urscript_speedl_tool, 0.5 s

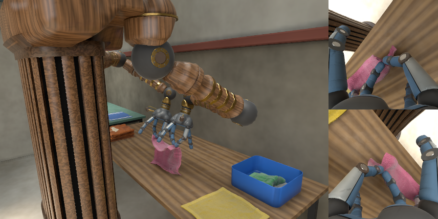R 45 460 1160, -34 91 -25, -57 1 82, 1, tips 0 -11 176, 115 0 177, -1 9 175, -129 0 171. L -69 462 1309, -34 90 -26, -53 4 85, 0, tips 0 12 175, 116 0 177, -1 -8 173, -129 0 171. Base. Camera 649, -1 22 98, 100 4 0

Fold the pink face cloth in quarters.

speedl(in_tool([-0.076, -0.007, 0.019, 0.00, 0.00, 0.00]), a=5) # right
rq_move(255) # right
set_thumb([0.000, 0.000, 0.000]) # right
set_index([0.000, 0.000, 0.000]) # right
set_middle([0.000, 0.000, 0.000]) # right
set_ring([0.000, 0.000, 0.000]) # right
speedl(in_tool([-0.076, 0.000, 0.017, 0.00, 0.00, 0.00]), a=5) # left
rq_move(255) # left
set_thumb([0.000, 0.000, 0.000]) # left
set_index([0.000, 0.000, 0.000]) # left
set_middle([0.000, 0.000, 0.000]) # left
set_ring([0.000, 0.000, 0.000]) # left
set_base([0.000, 0.000, 0.000])
